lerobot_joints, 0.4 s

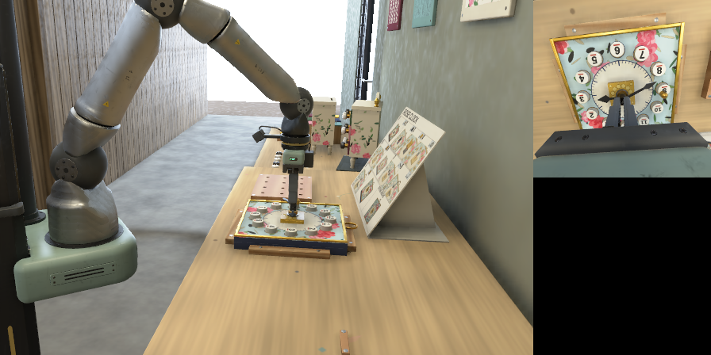R joints 38 24 24 108 -13 50 -151, 494 -150 90, 0 0 -100, 60 80 0, 6. Torso joints 475. Base. Camera -126 -1064 453, 49 83 -28, 86 -51 3
{"j1.pos": 37.7, "j2.pos": 24.4, "j3.pos": 24.0, "j4.pos": 108.4, "j5.pos": -12.9, "j6.pos": 49.7, "j7.pos": -150.6, "grip.pos": 5, "t1.pos": 474.9, "forward.pos": 0.0, "left.pos": 0.0, "turn_left.pos": 0.0}

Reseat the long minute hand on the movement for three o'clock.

{"j1.pos": 37.5, "j2.pos": 24.8, "j3.pos": 23.9, "j4.pos": 108.5, "j5.pos": -13.1, "j6.pos": 49.1, "j7.pos": -150.3, "grip.pos": 7, "t1.pos": 474.9, "forward.pos": 0.0, "left.pos": 0.0, "turn_left.pos": 0.0}
